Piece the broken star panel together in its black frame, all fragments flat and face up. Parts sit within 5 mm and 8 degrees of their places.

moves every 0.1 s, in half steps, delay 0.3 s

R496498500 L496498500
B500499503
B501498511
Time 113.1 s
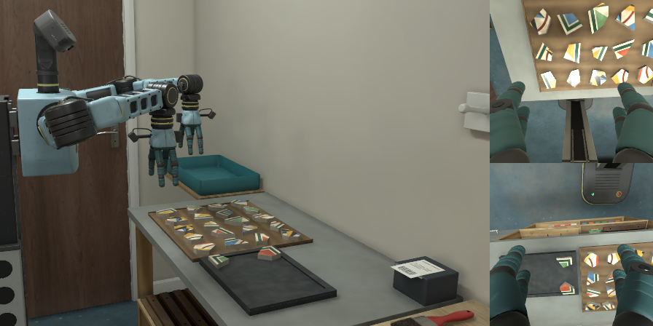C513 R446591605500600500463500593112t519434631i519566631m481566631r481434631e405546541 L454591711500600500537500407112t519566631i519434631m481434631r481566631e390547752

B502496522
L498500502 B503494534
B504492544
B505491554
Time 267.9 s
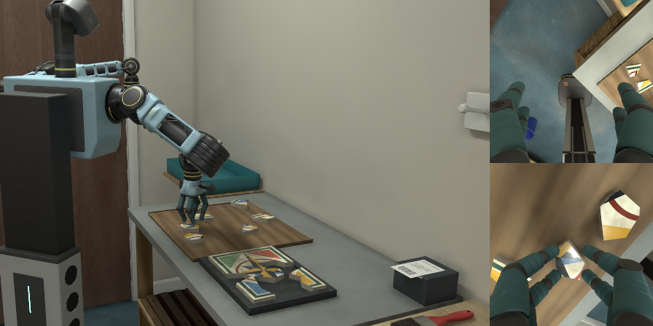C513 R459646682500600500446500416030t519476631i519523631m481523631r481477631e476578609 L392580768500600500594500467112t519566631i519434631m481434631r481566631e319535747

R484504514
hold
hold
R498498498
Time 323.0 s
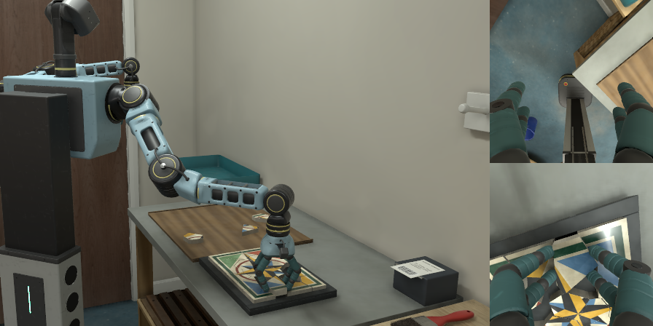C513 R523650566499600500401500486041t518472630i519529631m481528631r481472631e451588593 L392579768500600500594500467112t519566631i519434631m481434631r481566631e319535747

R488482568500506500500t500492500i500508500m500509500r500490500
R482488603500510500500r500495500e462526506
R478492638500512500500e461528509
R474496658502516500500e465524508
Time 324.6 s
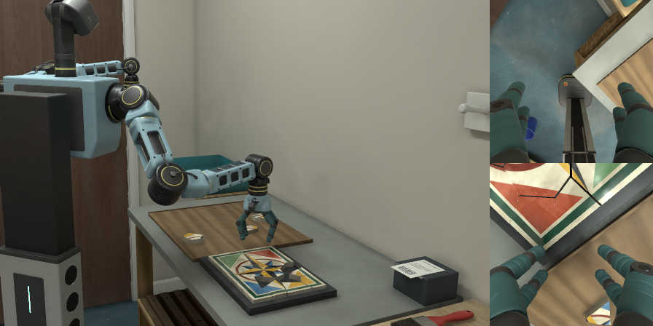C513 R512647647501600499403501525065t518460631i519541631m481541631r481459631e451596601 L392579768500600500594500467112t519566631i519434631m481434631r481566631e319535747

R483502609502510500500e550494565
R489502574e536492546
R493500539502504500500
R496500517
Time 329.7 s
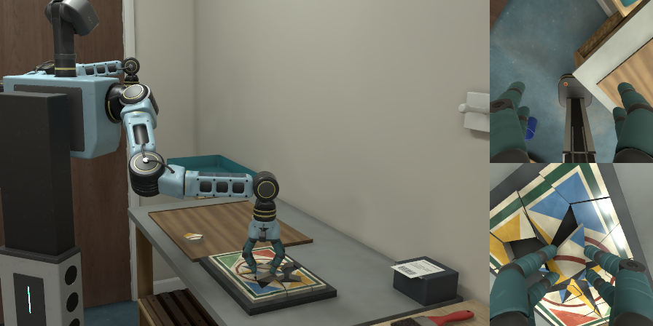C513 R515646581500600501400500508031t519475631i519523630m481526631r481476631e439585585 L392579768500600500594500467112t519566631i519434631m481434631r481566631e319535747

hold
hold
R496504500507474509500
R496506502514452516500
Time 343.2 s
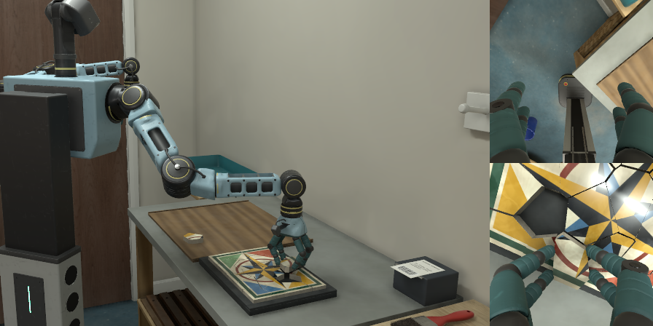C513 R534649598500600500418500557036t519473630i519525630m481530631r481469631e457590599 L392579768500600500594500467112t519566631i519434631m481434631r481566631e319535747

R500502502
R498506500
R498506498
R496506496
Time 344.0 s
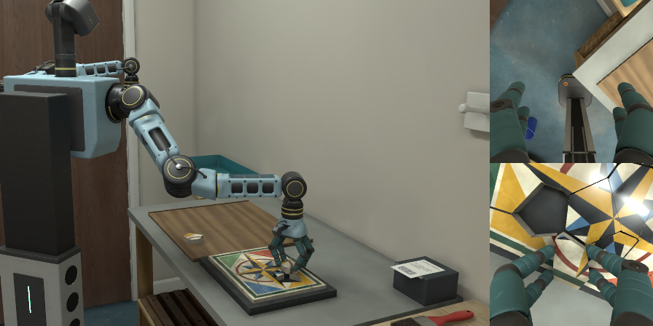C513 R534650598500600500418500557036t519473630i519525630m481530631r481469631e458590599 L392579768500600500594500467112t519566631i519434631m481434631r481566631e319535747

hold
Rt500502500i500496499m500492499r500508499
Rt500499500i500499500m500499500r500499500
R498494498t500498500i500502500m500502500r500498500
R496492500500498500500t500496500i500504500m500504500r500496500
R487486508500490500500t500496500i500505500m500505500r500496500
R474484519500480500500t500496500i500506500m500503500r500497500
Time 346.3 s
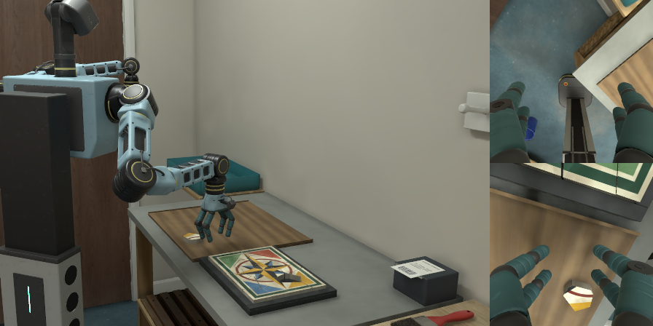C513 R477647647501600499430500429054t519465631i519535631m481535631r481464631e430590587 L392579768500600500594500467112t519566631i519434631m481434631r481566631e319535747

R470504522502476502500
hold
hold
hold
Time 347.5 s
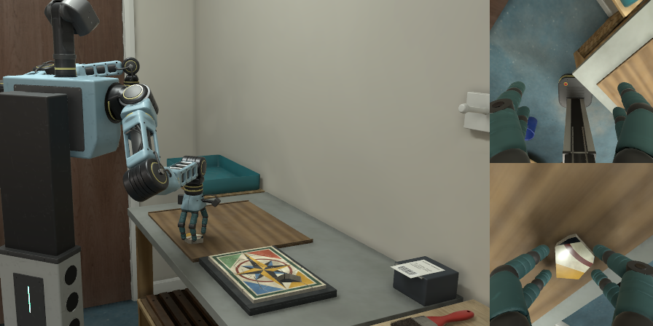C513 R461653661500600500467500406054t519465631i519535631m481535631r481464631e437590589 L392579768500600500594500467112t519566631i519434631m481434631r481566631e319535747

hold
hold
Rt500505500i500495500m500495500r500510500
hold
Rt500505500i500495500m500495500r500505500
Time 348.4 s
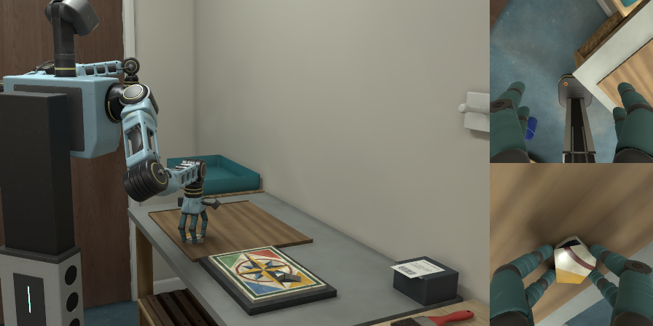C513 R461654661500600500467500406045t519470631i519531631m481531631r481471631e437590589 L392579768500600500594500467112t519566631i519434631m481434631r481566631e319535747

Rt500508498i500485496m500486497r500515496
Rt500511497i500482495m500483495r500518495
Ri500483496
R498488498m500484496
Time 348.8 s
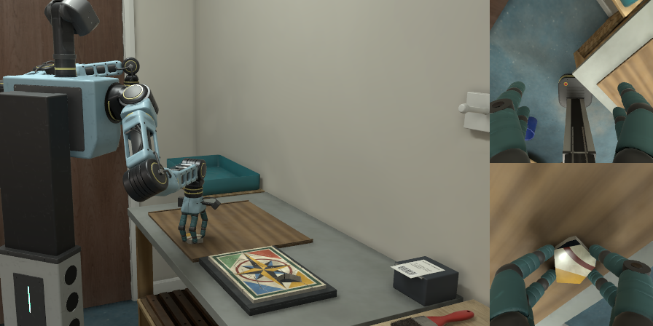C513 R461654661500600500467500406041t519472631i519529631m481529631r481473631e437590589 L392579768500600500594500467112t519566631i519434631m481434631r481566631e319535747

R498468498
R502454496500506500500i500484496
R507454489500514500500
R519464476500532500500
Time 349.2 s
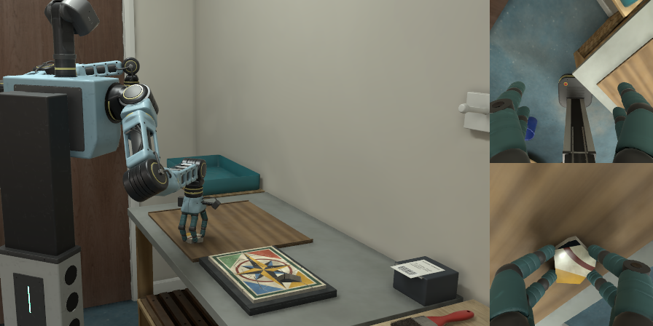C513 R461654661500600500467500406039t519473631i519528631m481528631r481473631e437590589 L392579768500600500594500467112t519566631i519434631m481434631r481566631e319535747

R532476460498554500500
R549484442500572500500e443510499
R563492424498582500500e440512501
R576498410500586498500
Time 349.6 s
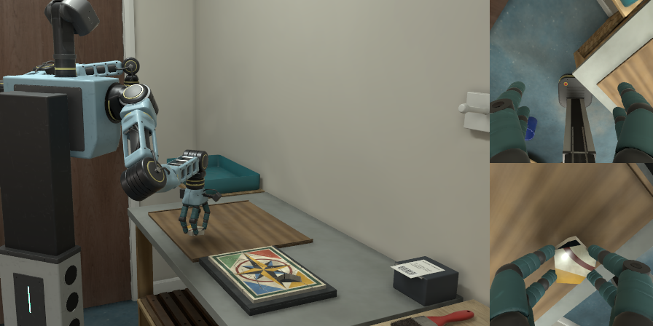C513 R464647659500600500457500410039t519473631i519528631m481528631r481473631e436589588 L392579768500600500594500467112t519566631i519434631m481434631r481566631e319535747

R581500402498588498500
R584500397498588498500
R586500397498588500500
R587500399498586500500
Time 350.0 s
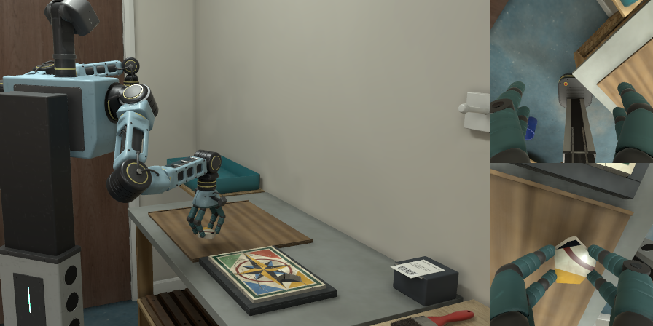C513 R474645646499600501420500439039t519473631i519528631m481528631r481473631e426591588 L392579768500600500594500467112t519566631i519434631m481434631r481566631e319535747

R587500399498586498500
R587498399498588498500
R586498397498588498500e535520522
R587498399498588498500e547514519
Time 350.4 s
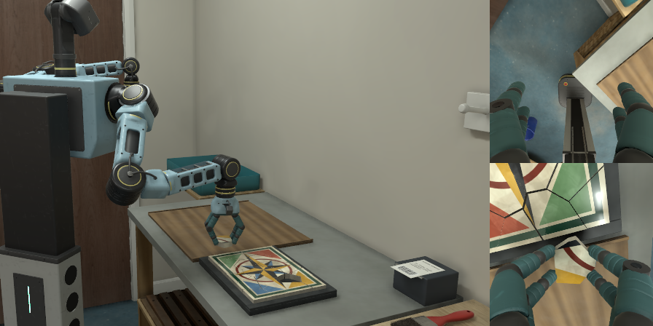C513 R489645629499600501401499486039t519473631i519528631m481528631r481473631e423593590 L392579768500600500594500467112t519566631i519434631m481434631r481566631e319535747

R587500399498588498500e557496505
R587498399498588498500e564486500
R587498399498588498500
R587498399498588498500
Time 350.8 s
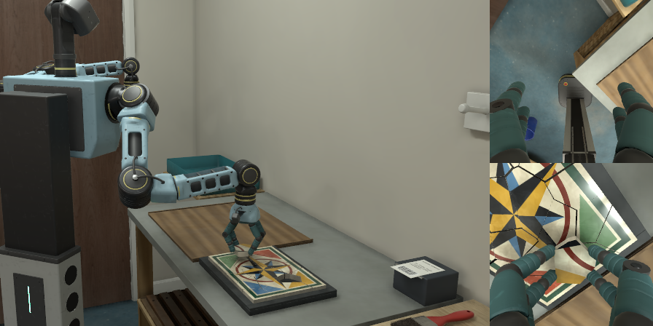C513 R504645612499600501407499537039t519473631i519528631m481528631r481473631e429596593 L392579768500600500594500467112t519566631i519434631m481434631r481566631e319535747

R585498401498588498500
R578500410498586498500
R567504422498584498500e573468507
R553508439498574498500e561470507
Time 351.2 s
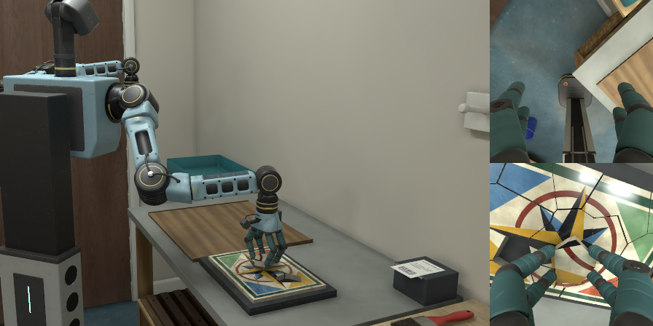C513 R518646595499600501437498578039t519473631i519528631m481528631r481473631e441594594 L392579768500600500594500467112t519566631i519434631m481434631r481566631e319535747

R537506457496558498500
R521504473496536498500
R511502487498518498500
R501500494
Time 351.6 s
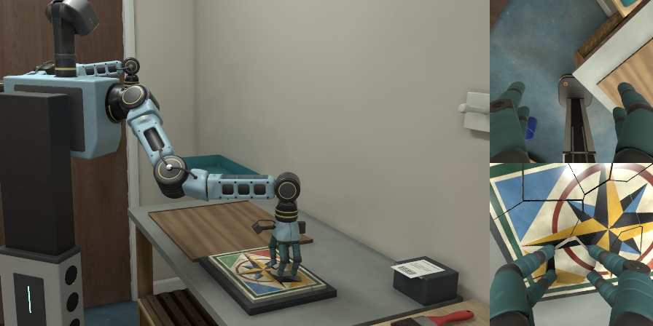C513 R530647583499600501479498598039t519473631i519528631m481528631r481473631e454589595 L392579768500600500594500467112t519566631i519434631m481434631r481566631e319535747

R500498498500502498500
hold
hold
R498504498498502498500
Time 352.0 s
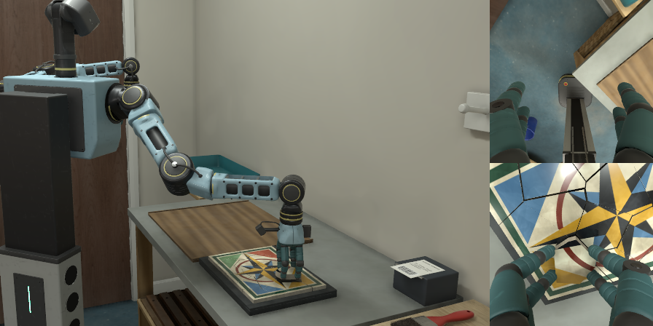C513 R532648580499600501491499600039t519473631i519528631m481528631r481473631e457588596 L392579768500600500594500467112t519566631i519434631m481434631r481566631e319535747

R498508498
R498512498500504500500
R498510498
R498508498
hold
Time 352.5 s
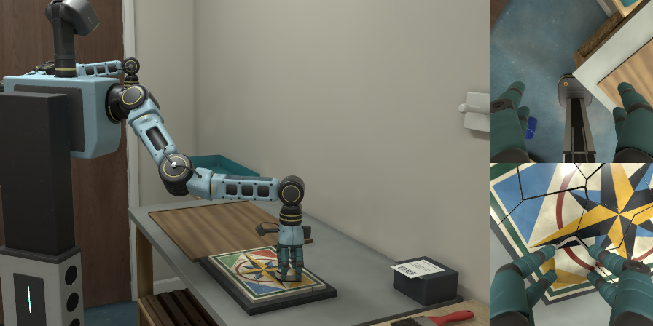C513 R532649580500600500492501600039t519473631i519528631m481528631r481473631e457588596 L392579768500600500594500467112t519566631i519434631m481434631r481566631e319535747

hold
R498498500
hold
hold
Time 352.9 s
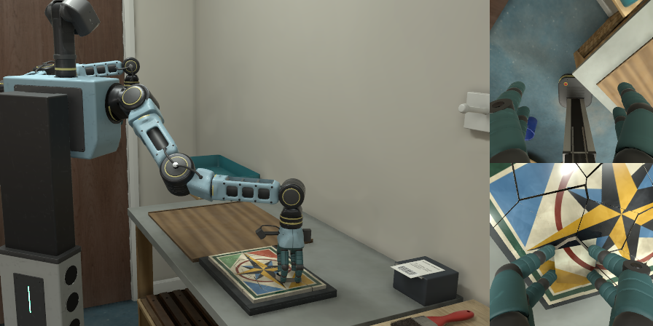C513 R532650580500600500493500600039t519473631i519528631m481528631r481473631e458588597 L392579768500600500594500467112t519566631i519434631m481434631r481566631e319535747

Rt500504499i500492499m500492498r500509498
Rt500499500i500499500m500499500r500499500
R498496498t500498500i500502500m500502500r500498500
R496490500t500496500i500504500m500504500r500496500
R493474513500498500500t500490500i500511500m500511500r500489500
R490458533500496500500t500482500i500519500m500519500r500481500
R484458568500492500500t500486500i500514500m500514500r500485500
R476468602500490500500i500508500r500491500e471514493
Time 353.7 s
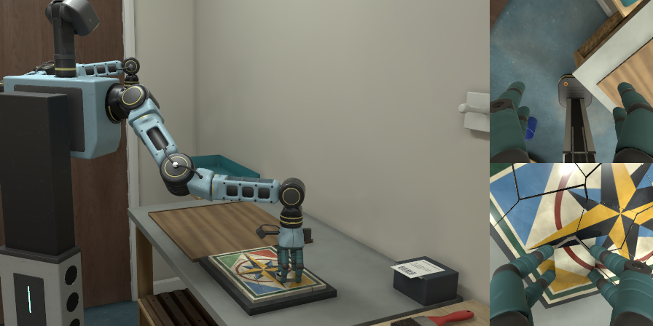C513 R532649580500600500493500600045t519470631i519531631m481531631r481470631e457588597 L392579768500600500594500467112t519566631i519434631m481434631r481566631e319535747

R470480635500484500500
R466484655502480500500e480512500
R463478667502476502500e495506505
R462468672504474502500e512492501
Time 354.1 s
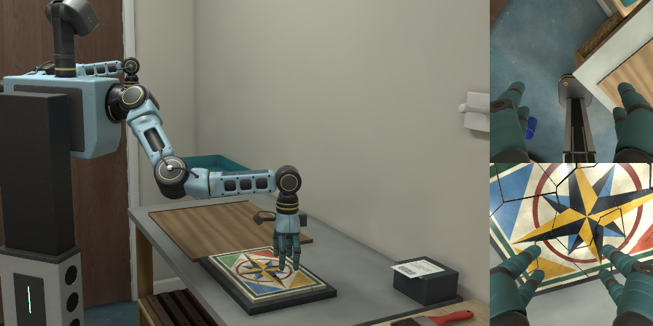C513 R530643592500600499489501599075t519454631i519546631m481546631r481454631e454590596 L392579768500600500594500467112t519566631i519434631m481434631r481566631e319535747

R460460672502474502500e527486505
R462458670504474502500e543480509
R463462660502478502500e552476516
R467466643502482502500e555482526
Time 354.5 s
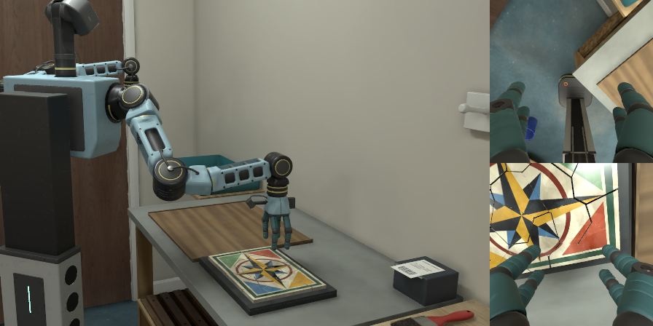C513 R525639620501600499476501597076t519454631i519546631m481546631r481454631e451591596 L392579768500600500594500467112t519566631i519434631m481434631r481566631e319535747

R475474608502488502500e546488529
R483480575504492502500
R489488540
hold
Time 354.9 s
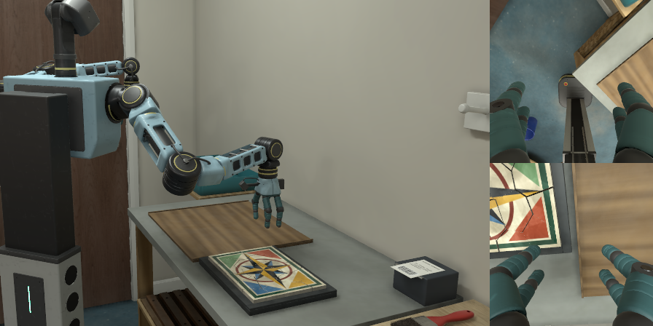C513 R519633647501600498464502593076t519454631i519546631m481546631r481454631e459588598 L392579768500600500594500467112t519566631i519434631m481434631r481566631e319535747

hold
hold
R498498498500500500500
hold
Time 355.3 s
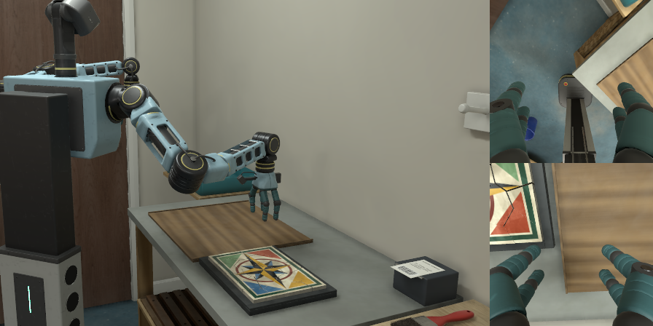C513 R518631654500600500462500592076t519454631i519546631m481546631r481454631e463587601 L392579768500600500594500467112t519566631i519434631m481434631r481566631e319535747

hold
hold
hold
hold
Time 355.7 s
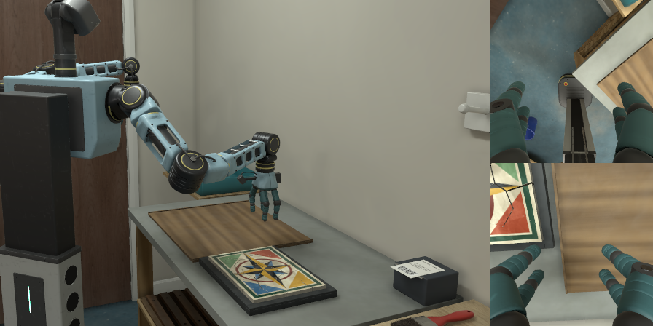C513 R518631654500600500462500592076t519454631i519546631m481546631r481454631e463587601 L392579768500600500594500467112t519566631i519434631m481434631r481566631e319535747

hold
hold
hold
hold
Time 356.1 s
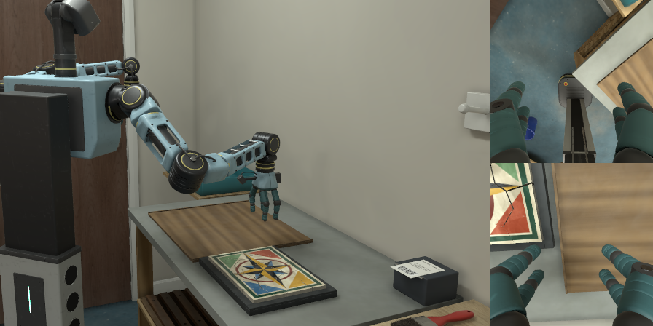C513 R518631654500600500462500592076t519454631i519546631m481546631r481454631e463587601 L392579768500600500594500467112t519566631i519434631m481434631r481566631e319535747

done
